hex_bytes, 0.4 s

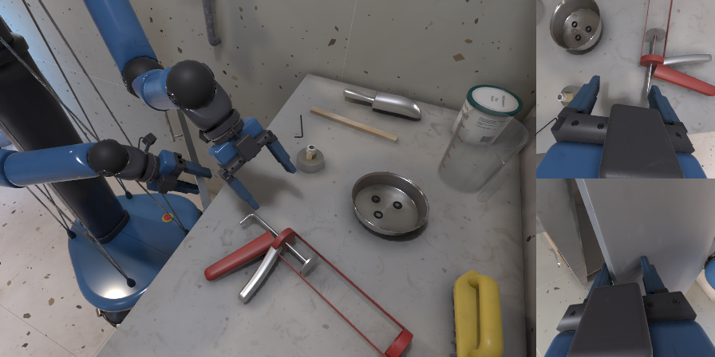R -178 618 524, 72 65 26, -61 76 -22, 52. L 2 457 378, 56 78 -27, -70 28 -65, 88. Camera 1460, 0 76 65, 100 1 0

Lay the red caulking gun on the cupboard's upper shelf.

80080080080080080079DB6291BA4467389E6A610C
